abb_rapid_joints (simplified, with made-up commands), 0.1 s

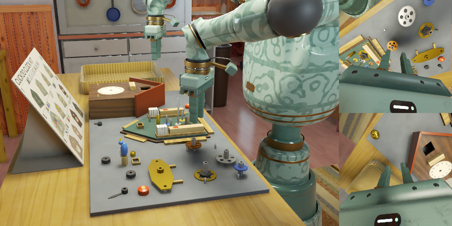R joints 121 66 -126 118 -113 89 -128, 399 -330 177, 0 0 -100, 50 86 0, 29. L joints 98 45 -110 121 109 -88 62, 384 181 123, 0 -1 -100, 64 76 0, 28. Torso joints 387. Base. Camera 641 1027 475, -20 -91 -36, -98 21 -1
T_ROB_R: MoveAbsJ [121.2,66.0,-126.5,118.0,-112.5,88.7,-127.6], v10, fine, tool0;
T_ROB_R: g_MoveTo 28.8;
T_ROB_L: MoveAbsJ [98.2,45.2,-109.7,121.0,108.6,-87.5,61.9], v10, fine, tool0;
T_ROB_L: g_MoveTo 28.1;
Set_torso [386.6];
Set_base [0.0,0.0,0.0];

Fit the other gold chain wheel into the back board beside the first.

T_ROB_R: MoveAbsJ [121.2,66.0,-126.5,118.0,-112.6,88.8,-127.6], v10, fine, tool0;
T_ROB_L: MoveAbsJ [99.0,54.1,-109.9,121.4,109.2,-89.1,54.0], v400, fine, tool0;
Set_base [-0.1,0.1,0.0];
